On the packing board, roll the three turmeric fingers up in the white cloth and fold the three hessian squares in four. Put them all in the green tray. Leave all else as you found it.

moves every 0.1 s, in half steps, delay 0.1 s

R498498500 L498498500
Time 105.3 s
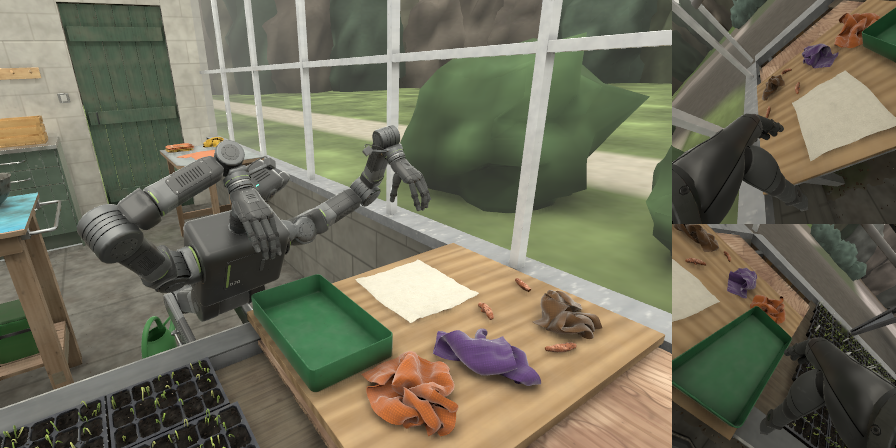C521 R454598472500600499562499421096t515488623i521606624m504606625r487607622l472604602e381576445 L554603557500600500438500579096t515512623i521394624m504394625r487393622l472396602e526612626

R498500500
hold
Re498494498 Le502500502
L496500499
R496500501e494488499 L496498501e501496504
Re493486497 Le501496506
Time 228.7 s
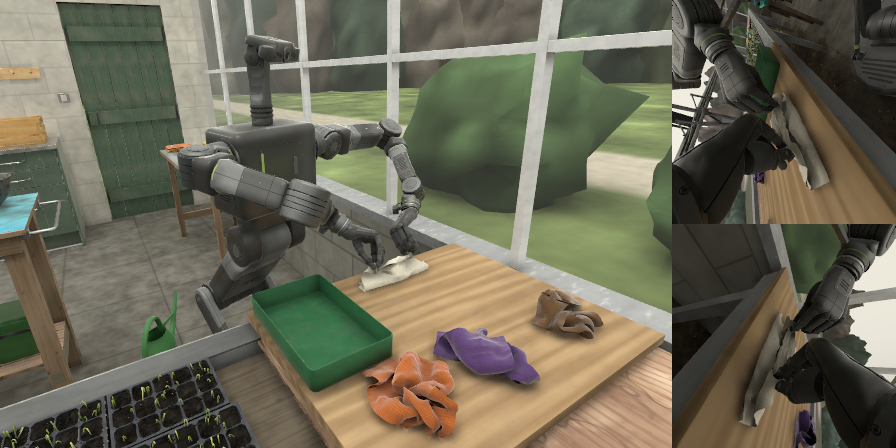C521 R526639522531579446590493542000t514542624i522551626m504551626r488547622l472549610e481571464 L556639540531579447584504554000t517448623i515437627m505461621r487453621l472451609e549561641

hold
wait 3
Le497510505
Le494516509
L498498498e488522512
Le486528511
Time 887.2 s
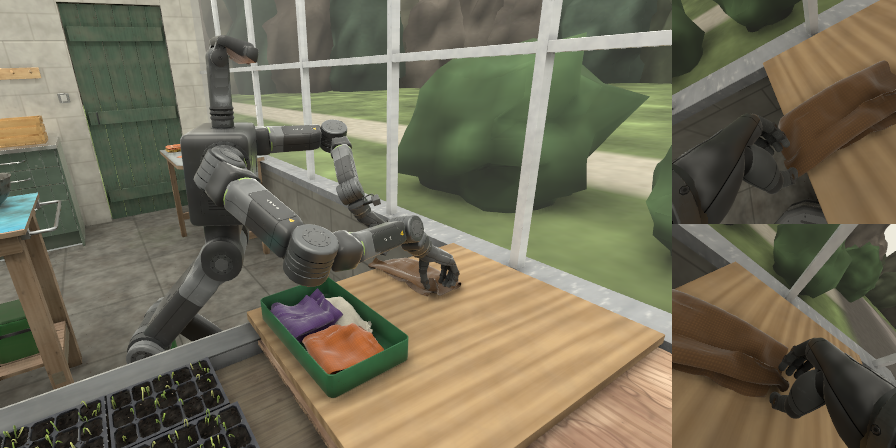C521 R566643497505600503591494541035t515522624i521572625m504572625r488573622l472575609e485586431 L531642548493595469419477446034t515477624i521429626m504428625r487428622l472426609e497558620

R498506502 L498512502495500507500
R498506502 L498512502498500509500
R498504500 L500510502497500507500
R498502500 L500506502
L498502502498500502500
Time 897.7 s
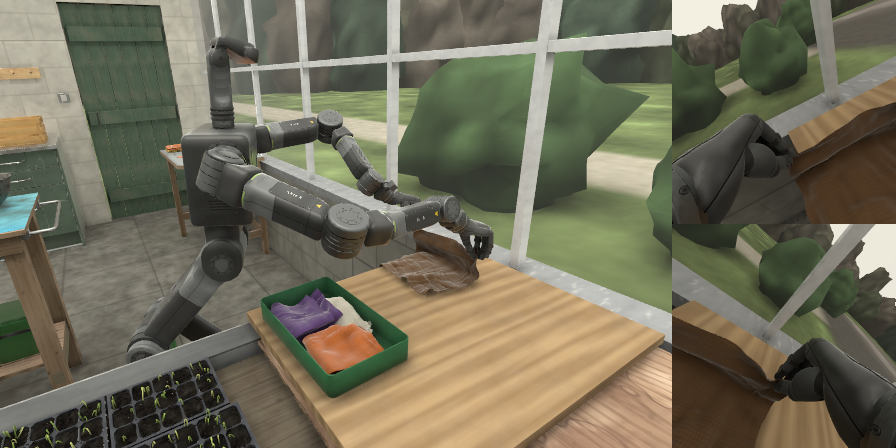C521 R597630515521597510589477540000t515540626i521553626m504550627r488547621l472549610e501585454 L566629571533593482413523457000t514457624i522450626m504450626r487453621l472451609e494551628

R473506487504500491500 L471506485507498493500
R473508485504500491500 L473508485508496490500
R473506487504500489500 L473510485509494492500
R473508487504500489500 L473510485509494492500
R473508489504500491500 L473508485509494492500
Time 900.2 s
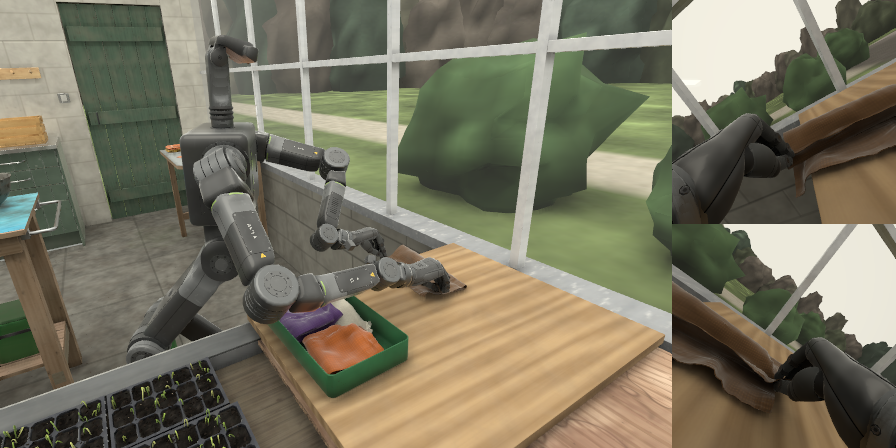C521 R566646497551582528572442539000t515540626i521553626m504550627r488547621l472549610e462607429 L534646552556580519434558452000t514457624i522450626m504450626r487453621l472451609e497581596

R491500498 L494502499
R496498501
hold
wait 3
R500496502 L498498502
hold
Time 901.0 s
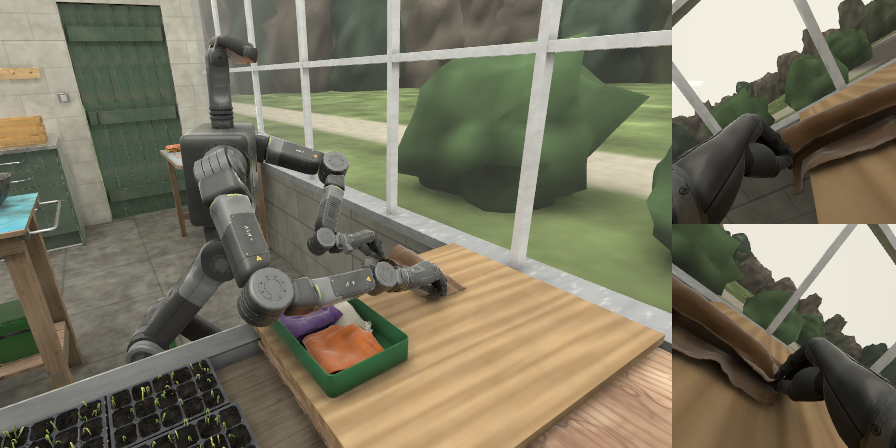C521 R565647496551581528571442539000t515540626i521553626m504550627r488547621l472549610e461607428 L533647552557580520434558452000t514457624i522450626m504450626r487453621l472451609e497582595

hold
R498498502 L498498502
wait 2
R496498501 L496498501
R492498500 L492498500502498500500
R489496496 L489498496
R487498494500500498500 L486498492
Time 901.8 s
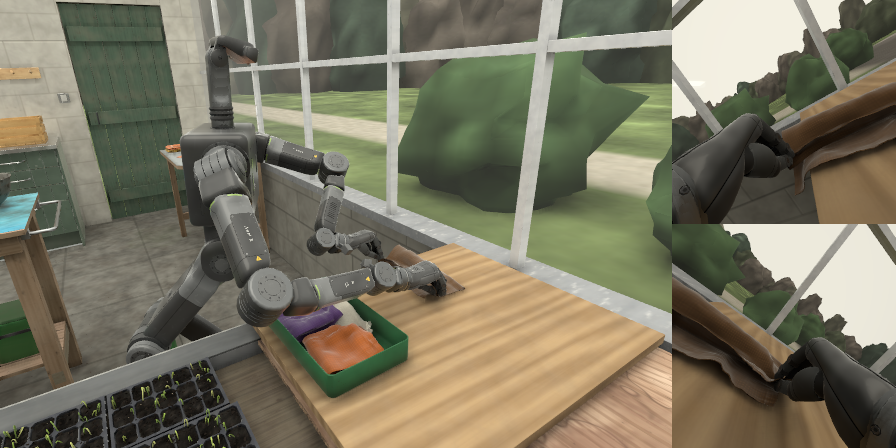C521 R564647496551581528571442539000t515540626i521553626m504550627r488547621l472549610e460608428 L532647551557580521435559452000t514457624i522450626m504450626r487453621l472451609e497583595

R485498495 L484498493500498500500e500494480
R485498495 L485498495e504480469
R487498494 L487498494502498500500e506474466
R487498496 L487498494e504480469
R489496496 L489498496500498500500e502486477
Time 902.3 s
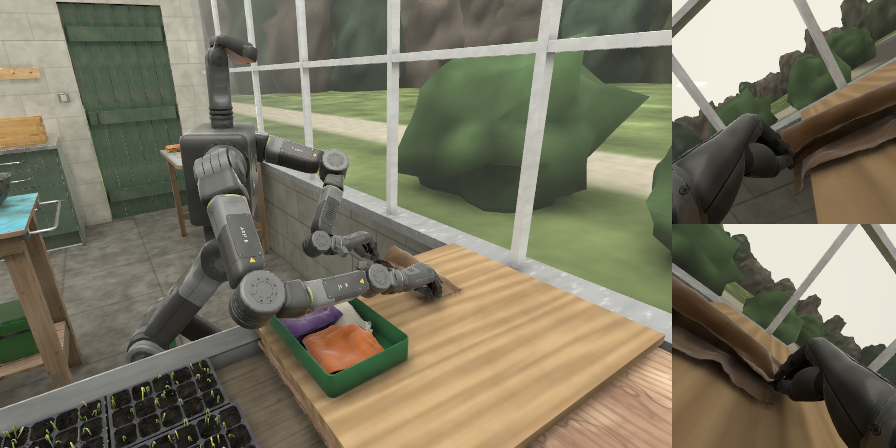C521 R561647494552581528571441539000t515540626i521553626m504550627r488547621l472549610e457608426 L528647549556579523436559452000t514457624i522450626m504450626r487453621l472451609e498579588

L492498500500498500500e501492485
R496498501 Le500496492
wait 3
L498498500
R498496502 L498496500
R498494502 L498494500
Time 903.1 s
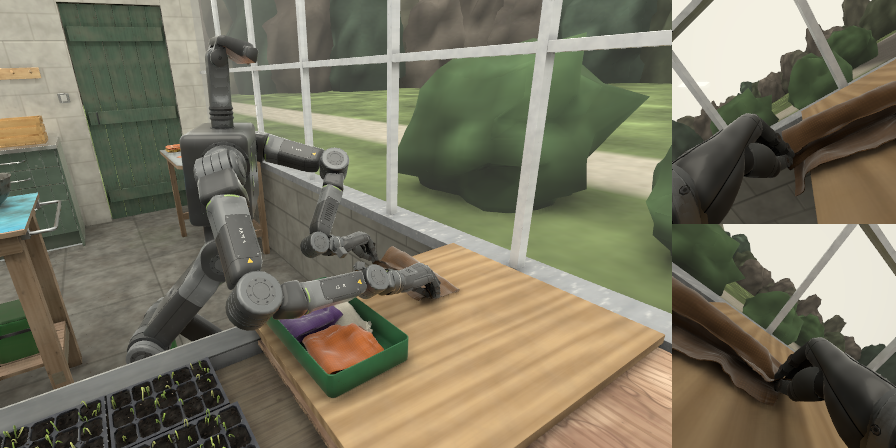C521 R560647494552581528571441539000t515540626i521553626m504550627r488547621l472549610e456608426 L527647549556580523436559451000t514457624i522450626m504450626r487453621l472451609e498577586

R498490500 L498490502
R498486500 L498486502e503484495
R498482500 L498484500e504478491
R498482500 L496482499500500502500e504478491
R496484499502500500500 L493484497e502480491
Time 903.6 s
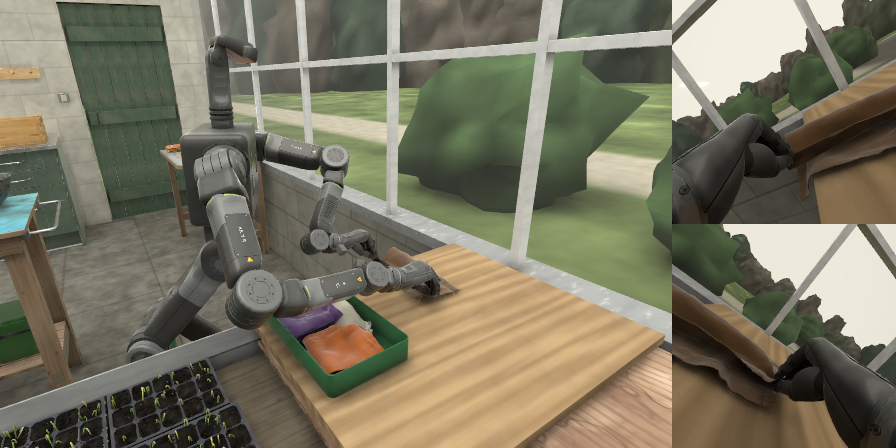C521 R560644494552581528571441539000t515540626i521553626m504550627r488547621l472549610e456606425 L527644549556580523436559451000t514457624i522450626m504450626r487453621l472451609e499573585

R493486497 L491486498498498500500e501482485
R489490496 L489492496e500484480
R487496494 L487496494500498500500e498488478
R487498494 L486496492e497490476
R487498494 L487498494e495496476
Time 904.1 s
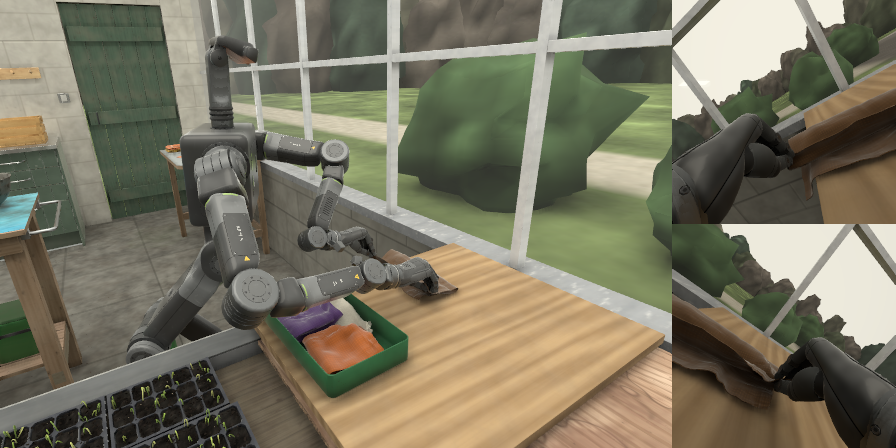C521 R558642492552581529571441538000t515540626i521553626m504550627r488547621l472549610e454605423 L525642547555580523436558450000t514457624i522450626m504451626r487453621l472451609e499569580

R489500496 L487500494500498500500e496496478
R491498498 L489500496e497496484
R494498499 Le498498490
hold
hold
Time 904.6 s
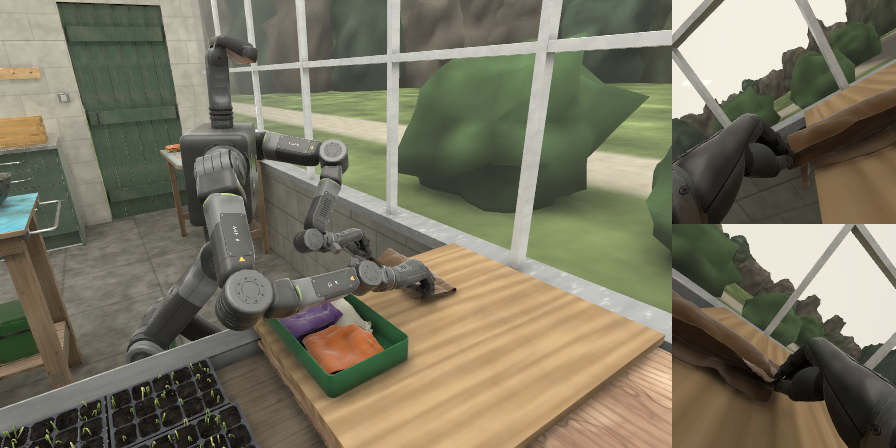C521 R555642491552580529571441538000t515540626i521553626m504550627r488547621l472549610e452605422 L522642546555580524436559450000t514457624i522450626m504451626r487453621l472451609e498568577

hold
hold
R496502499 L494500499498500500500
R491506498 L491504498498502502500
R489508496500502498500 L489506496496502503500e499512504
R489506496 L489506496496502503500e500514508
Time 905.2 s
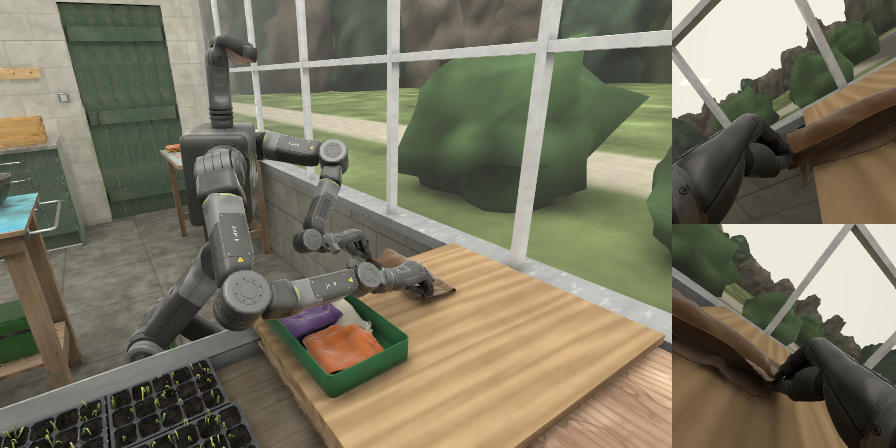C521 R554644490552580528571440538000t515540626i521553626m504550627r488547621l472549610e450606422 L521643545554581522435557449000t514457624i522450626m504451626r487453621l472451609e498570577

R491506496 L491506498497502505500e499512506
R491504498 L491506498e501506504
R496502499 Le500506500
R498500500
hold
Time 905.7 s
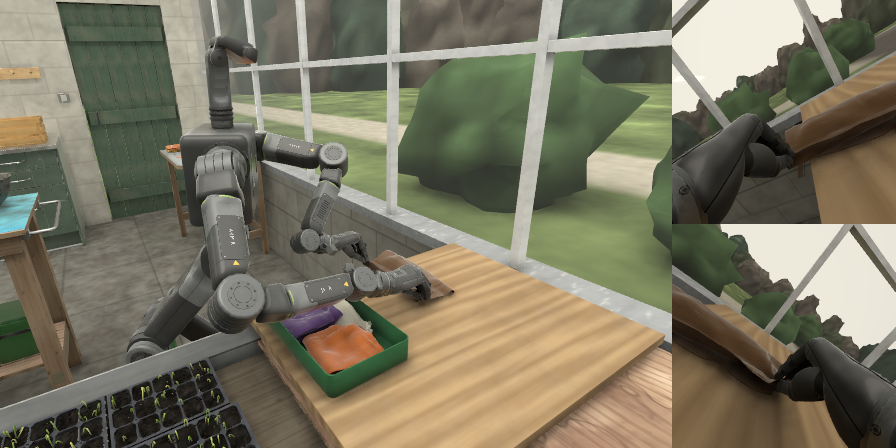C521 R553645489553580528571440538000t515540626i521553626m504550627r488547621l472549610e448607422 L519645544552583521434555449000t514457624i522450626m504451626r487453621l472451609e498572578

hold
Rt501514495m500494497 L500498502498500500500i499506498
R500496502t501508497i500497499m500499498r499505501l499504500 Lt502496498i499501499m500499499r500495501l500496501
Rt500497499i500505500m500508499r499511501l499511500 Lt501506500i500493501m500491500r500489501l500490501
R501496504t500491499i500510500m501510499r500513501l500513500 L500498502t501512500i500492499m500487499r500487501l500485500
R501496504t500489499i500510499m501512499r501508499l501512500 L501496504t501512500i500487500m501488499r501492499l500491500
R501496504t500492500i500506500m500507500r500507500 Li500490500m500494500r500493499l501495499
